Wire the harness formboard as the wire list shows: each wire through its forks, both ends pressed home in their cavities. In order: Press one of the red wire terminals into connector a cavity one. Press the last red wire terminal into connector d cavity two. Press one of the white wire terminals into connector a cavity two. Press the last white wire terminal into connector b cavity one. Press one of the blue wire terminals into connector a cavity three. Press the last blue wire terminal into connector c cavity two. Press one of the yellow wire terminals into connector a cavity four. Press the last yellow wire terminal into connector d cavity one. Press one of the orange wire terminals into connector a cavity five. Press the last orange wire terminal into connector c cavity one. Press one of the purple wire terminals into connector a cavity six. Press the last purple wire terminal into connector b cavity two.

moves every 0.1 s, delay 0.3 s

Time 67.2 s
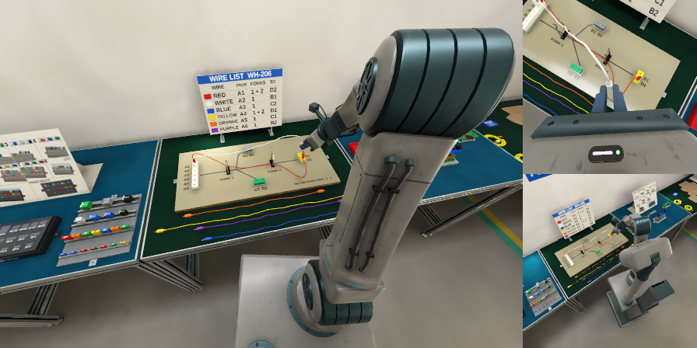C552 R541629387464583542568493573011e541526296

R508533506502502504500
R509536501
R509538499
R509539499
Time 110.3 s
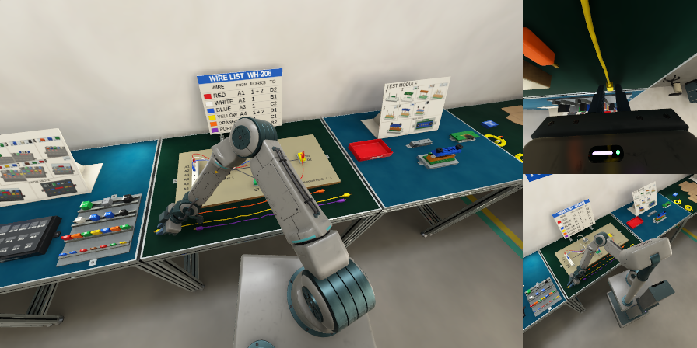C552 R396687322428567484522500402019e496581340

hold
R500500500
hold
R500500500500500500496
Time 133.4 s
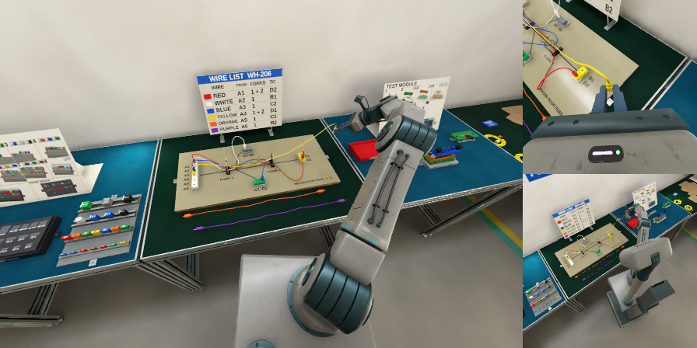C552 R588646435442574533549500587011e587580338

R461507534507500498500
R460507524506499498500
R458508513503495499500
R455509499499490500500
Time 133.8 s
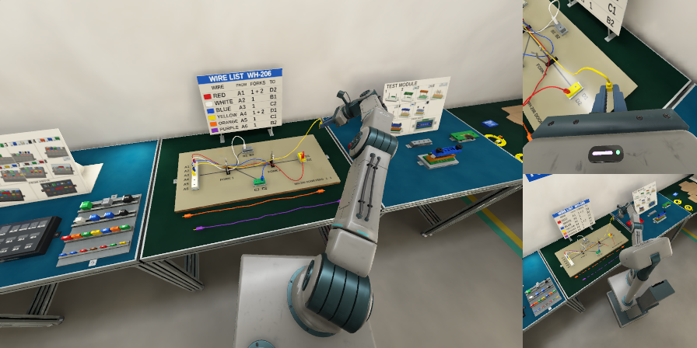C552 R573649449440574531543496590011e578596348

R454510487496487501500
R461510477494485502500
R473510471494484502500
R492513465495487501500
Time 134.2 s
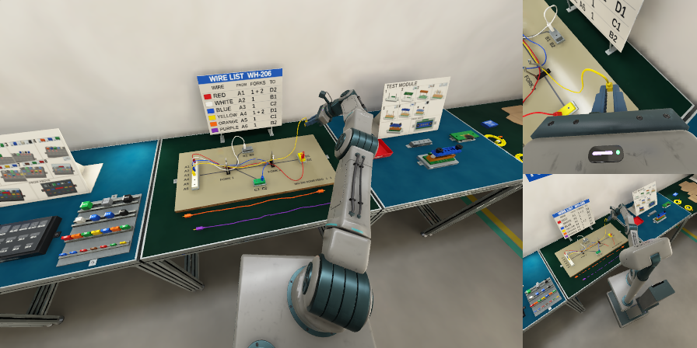C552 R553653454439574528534493594011e568598352

R506513460498490500500
R516513458499492500500
R519514460500492500500
R517516469500494500500
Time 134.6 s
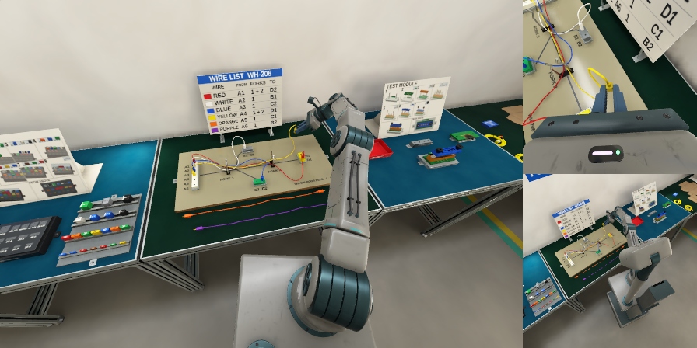C552 R544658441434574511515500599011e570591350

R512516478500495500500
R506514489
R502512496
R501507499
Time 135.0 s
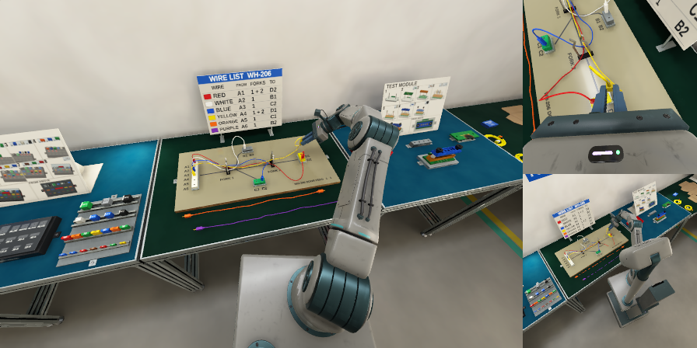C552 R551663428433574505507499600011e575584346

hold
hold
hold
hold
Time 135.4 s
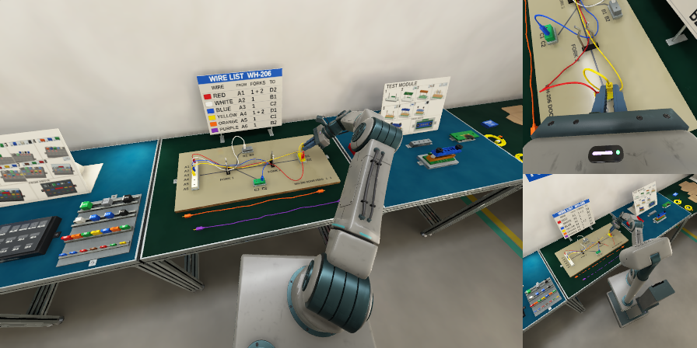C552 R552668425433574503504500600011e577586346

R499506500e497503503
R499511501
R499513500
R500510500
R500509500
R500508500
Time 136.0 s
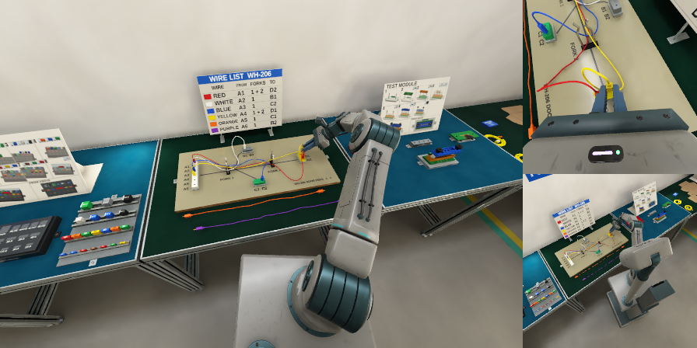C552 R552671425433574503504500600011e576587347

R500506500
hold
hold
hold
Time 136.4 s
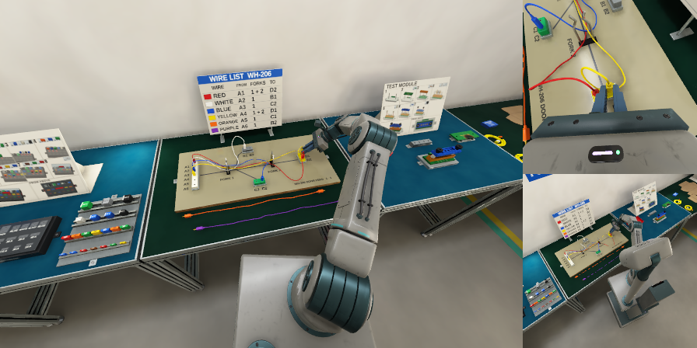C552 R552674425433574503504499600011e577590347

R500506500
R500510500
R500513500
R500513500
R500513500
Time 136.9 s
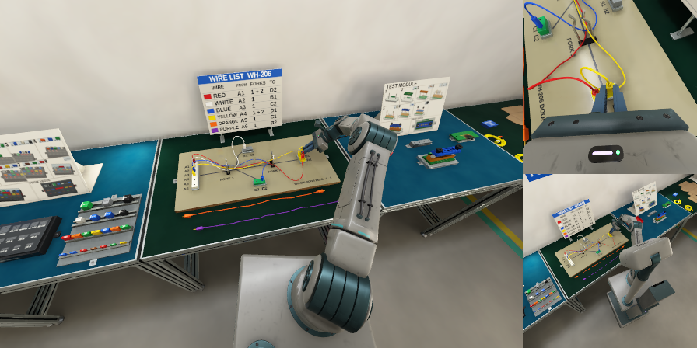C552 R552675426433574503504499600011e577590348

hold
hold
hold
R500504500
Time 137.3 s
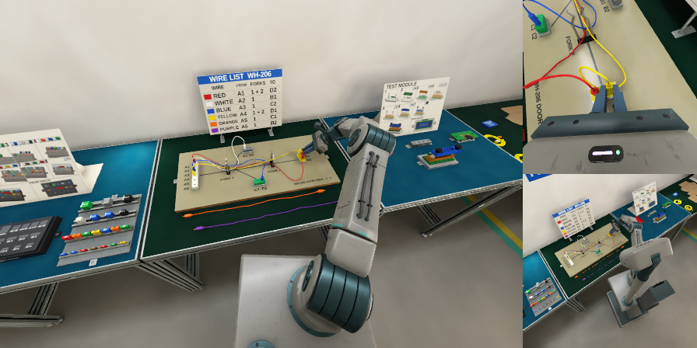C552 R552677426432573504504499600011e577592349

R500499500
R500498500
hold
hold
R500506500
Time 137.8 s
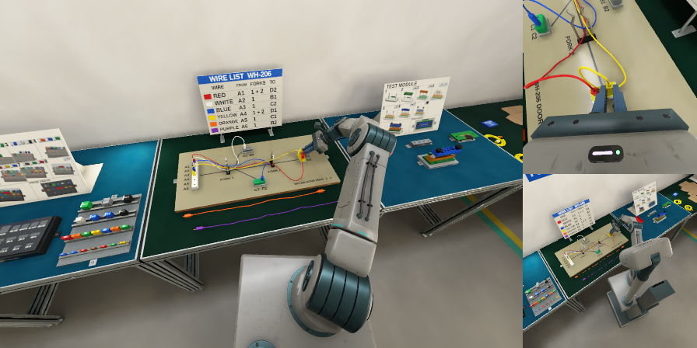C552 R552676425433574503504500600011e577591348

R500512500
R500514500
hold
hold
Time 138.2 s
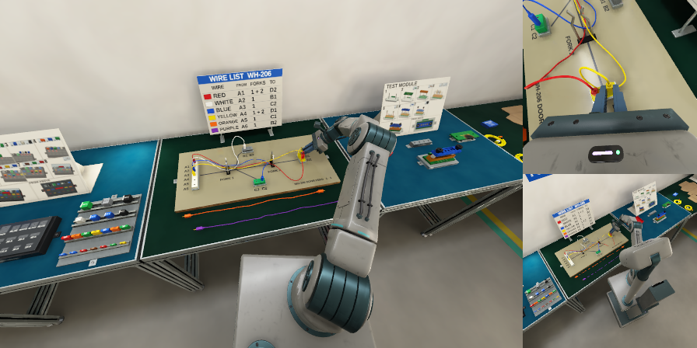C552 R552676426433574503504499600011e577592348

R500505500
R500499500
R500498500
hold
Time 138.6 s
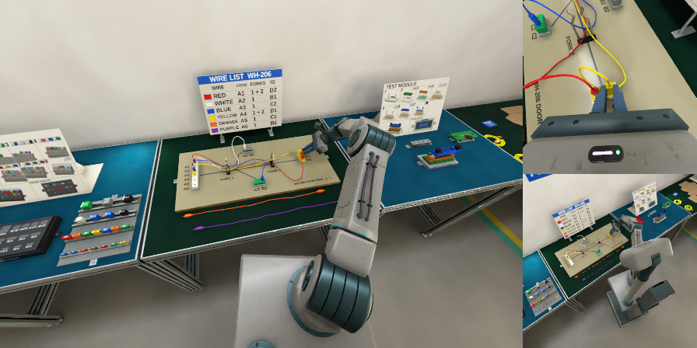C552 R552677426432573504504499600011e577593349

hold
R500501500
hold
hold
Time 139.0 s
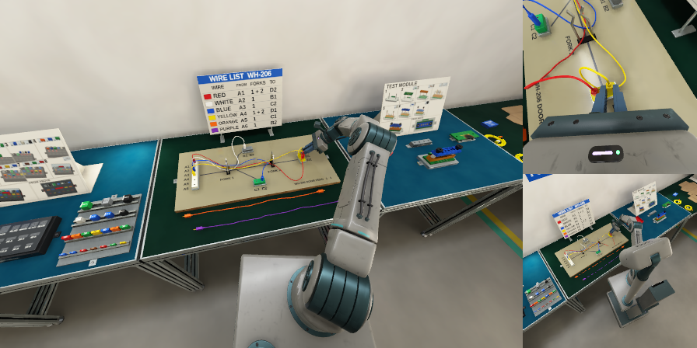C552 R552676425433574503504500600011e577591348

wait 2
R500496500
R500490500
R500482500
R501475501
R503469504500502500500
R506465508500504500500
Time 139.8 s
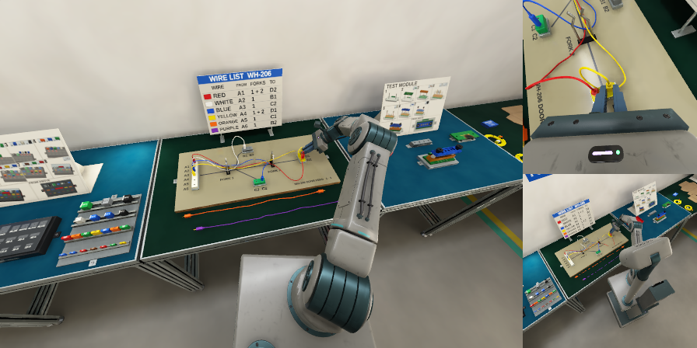C552 R552675425433574503504500600011e577590347

R512465512500509500500
R520469513500513501500
R531473511500516501500
R539476505500517500500
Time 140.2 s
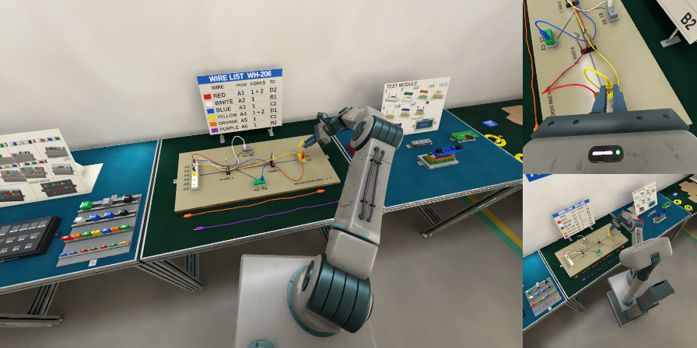C552 R553663427433574505507499600011e576583345

R546480498500517500500e513481483
R549484490500517500500
R545488481500514500500
R536490472500510500500
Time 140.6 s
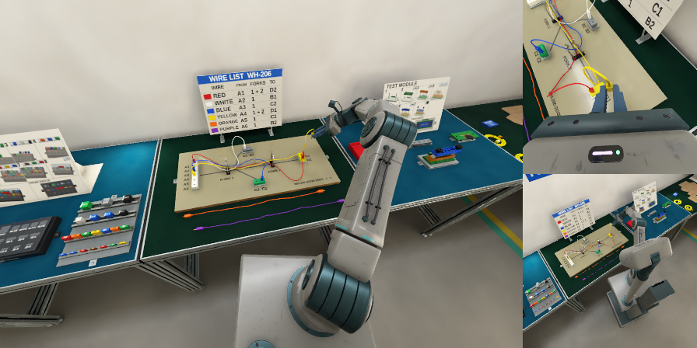C552 R565651431436574519528500596011e580577341

R523493461
R513496453
R502499447499498500500
R494501446
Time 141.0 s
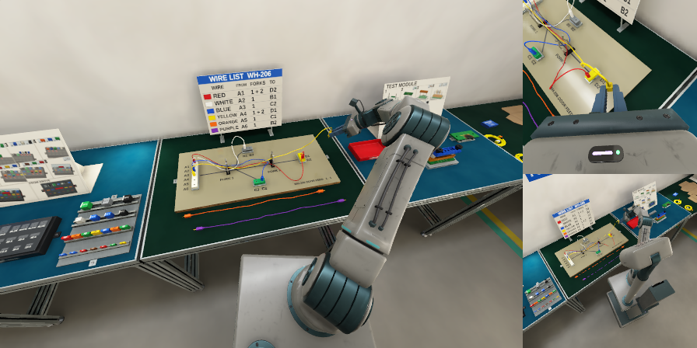C552 R583646425440574531546500589011e586568332

R485504448499497500500
R478506451500497500500
R472507459500497500500
R467507469499497500500e487483488
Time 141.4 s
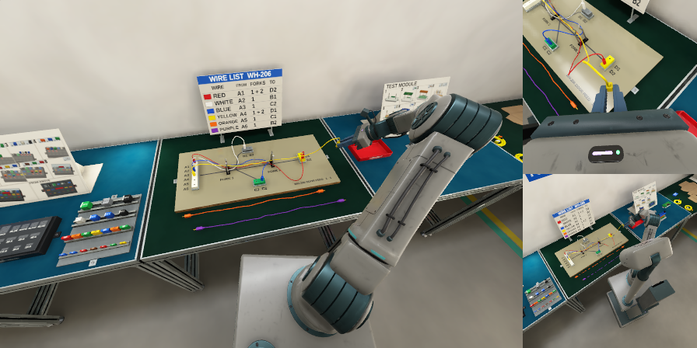C552 R585645404441574531546500589011e588555319

R461508481499497500500e485488496
R457508490500497500500e486492501
R456508496500497500500
R458507500500496500500
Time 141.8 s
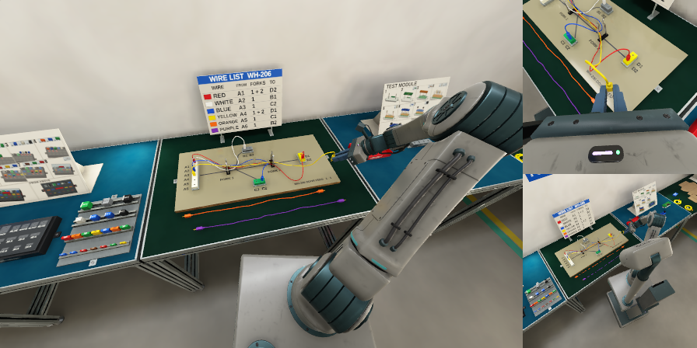C552 R573648386440574529543500590011e583544310

R464506509500495500500
R471504519500494500500
R481502531500492500500
R487501540500491500500
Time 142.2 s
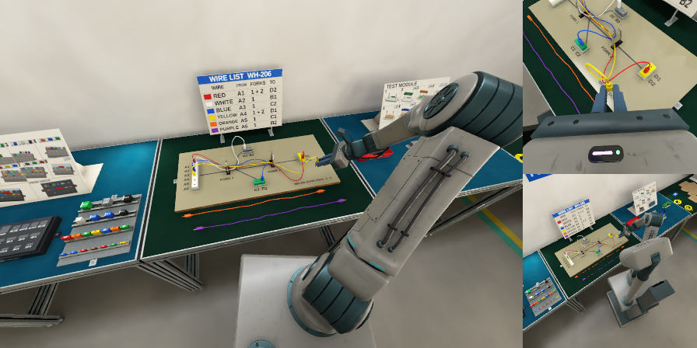C552 R557651384439574526539500592011e579543311

R493501545500490500500
R495501545500490500500
R499502544500490500500
R502503543500490500500
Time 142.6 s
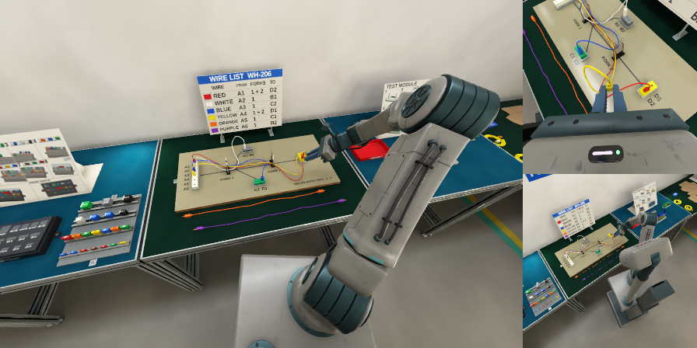C552 R548652395436574519529500596011e577549321

R507508539501491500500
R510512534501492500500
R510518524500494500500
R510522516500497500500
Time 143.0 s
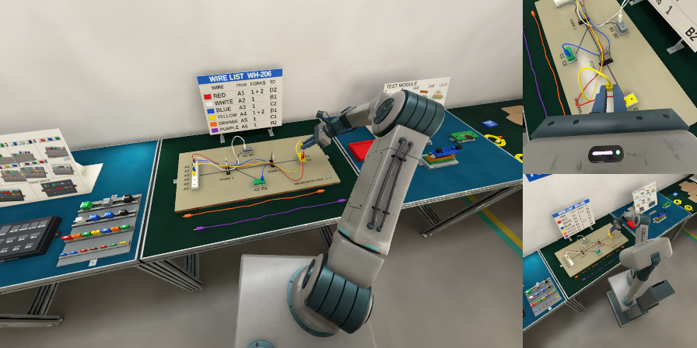C552 R547653415434574508512501599011e575567337

R508524509501499500500
R506523504
R503519501
R501514500
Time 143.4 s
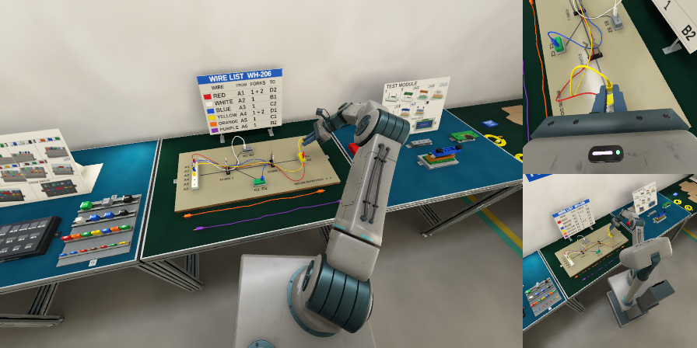C552 R551661425433574503505500600011e576582345

R500508500
hold
R500499500500499500500
hold
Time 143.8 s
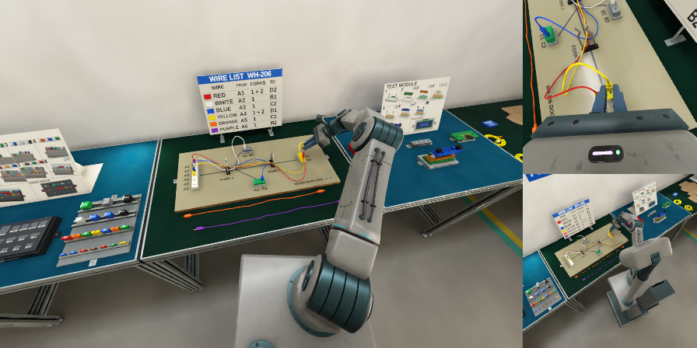C552 R552668425433574503505500600011e577586346

R500500500
hold
hold
hold
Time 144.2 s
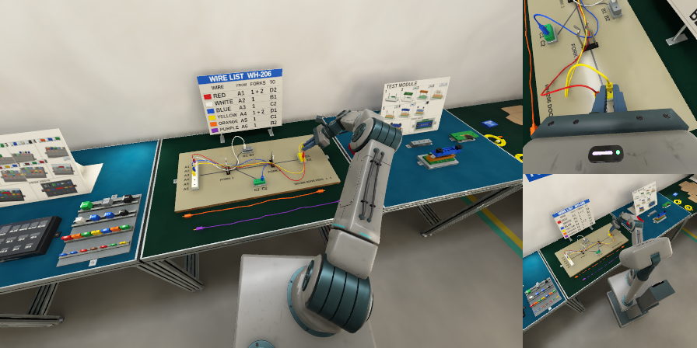C552 R552668425433574503504500600011e577586346

R500506500
R500511500
R500513500
R500510500
R500509499
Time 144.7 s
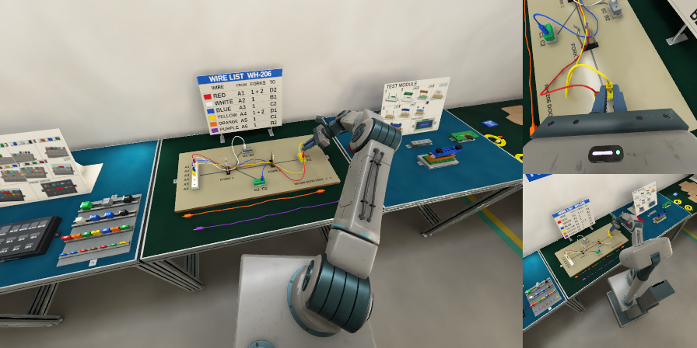C552 R552670426433574503504500600011e577588347

R500509500
R500506500
hold
hold
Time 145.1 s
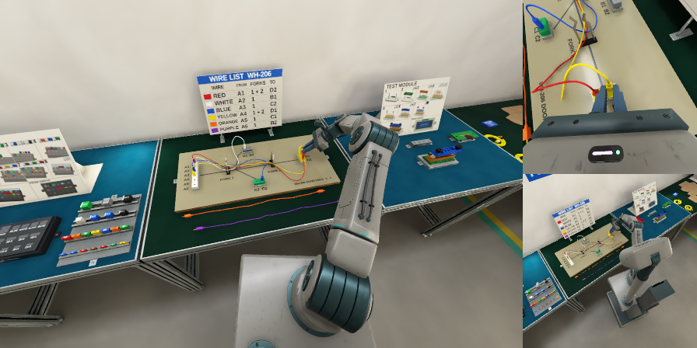C552 R552674425433574503504500600011e577590347

R500507500
R500510500
R500512500500500500500
R500514500
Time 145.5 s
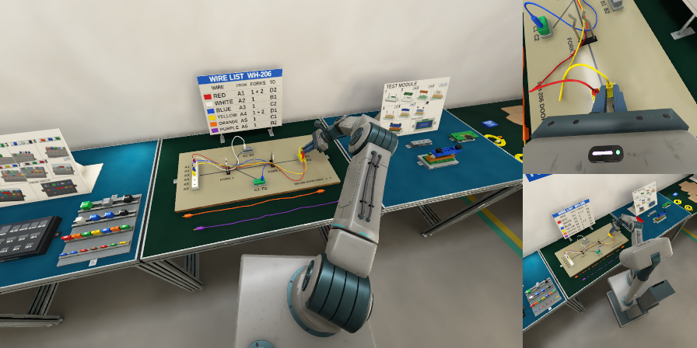C552 R552675426433574503504500600011e578591347

hold
hold
hold
R500504500
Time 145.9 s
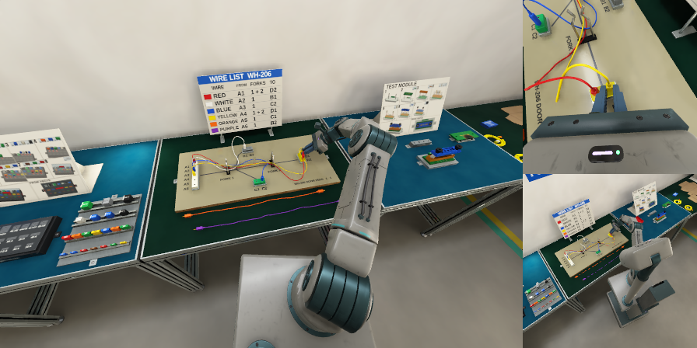C552 R552677426432573503504499600011e578593348

R500499500
hold
R500498500
hold
hold
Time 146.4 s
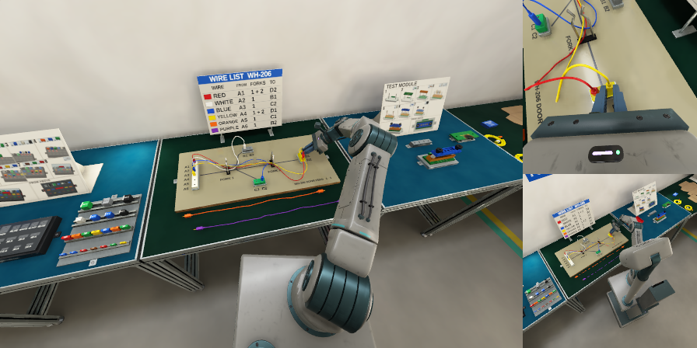C552 R552677425432574503504500600011e578592347

R500498500500500500510
R501498500500500500504
hold
R500501500
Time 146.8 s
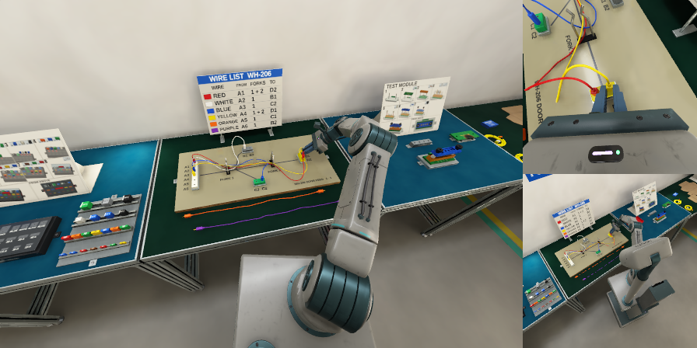C552 R552677425433574503504500600014e578592347

Re497499500
hold
hold
hold
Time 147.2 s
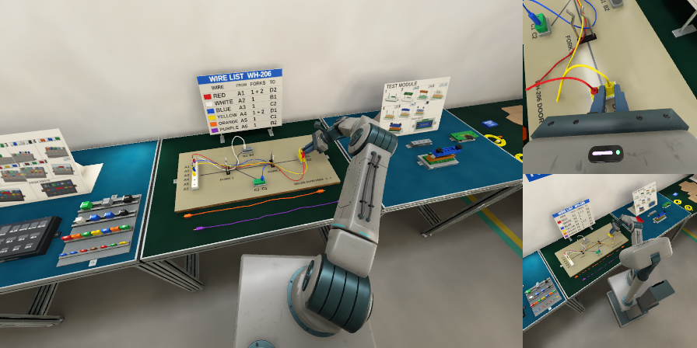C552 R552676426433574503504500600015e577592348

R504496499
R508492499500500500504
R514483498
R519475497500500500503
R521465497499500500500
